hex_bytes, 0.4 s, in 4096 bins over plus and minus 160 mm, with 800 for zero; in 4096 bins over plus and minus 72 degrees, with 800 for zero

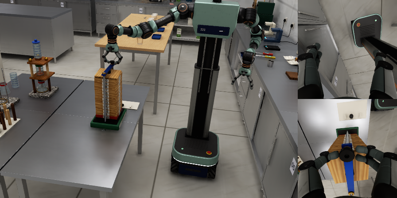R -222 687 1869, 0 100 0, 98 0 -19, 36, tips 0 -27 129, 12 26 130, -12 26 130. L 768 878 2033, 0 100 0, -89 0 46, 126, tips 0 75 145, 12 -74 147, -12 -74 147. Base. Camera 1085, 2 45 89, 100 -4 0

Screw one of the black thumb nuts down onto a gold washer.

800800800800800800CDC8008588008007BA7FC8007BD7FB800800800800800800000800800800800800800800800800800800800
